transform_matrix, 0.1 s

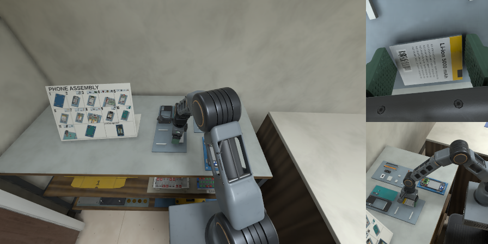R 537 144 33, 3 20 -98, 99 -12 0, 84. Base. Head -6 47. Camera 19 158 691, 68 -7 -73, -11 -99 0
matrix: 0.117 0.993 0.026 0.537 0.971 -0.120 0.204 0.144 0.206 0.001 -0.979 0.033; gripper: 0.084
base: 0.000 0.000 0.000
head: -0.106 0.819

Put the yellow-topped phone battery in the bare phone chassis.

matrix: 0.118 0.993 0.025 0.537 0.971 -0.120 0.204 0.144 0.206 0.000 -0.979 0.033; gripper: 0.077
